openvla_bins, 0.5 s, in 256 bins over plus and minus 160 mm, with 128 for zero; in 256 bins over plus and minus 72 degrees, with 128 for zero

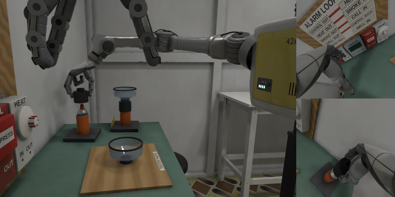R -285 -20 891, 0 98 20, -97 4 -22, 52, tips 13 16 134, 26 84 136, 6 83 135, -12 47 60. L -55 -52 255, 0 98 19, 98 -4 21, 104, tips 9 10 133, 25 -112 135, 7 -113 135, -11 -113 131. Base. Camera 347, 1 -98 -19

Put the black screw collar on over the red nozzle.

129 156 134 128 128 128 91 128 128 128 128 127 128 128 128 128 128 128 128 128 128 128 128 128 128 255 128 128 128 128 128 128 128 128 128 128 128 128 128 128 128
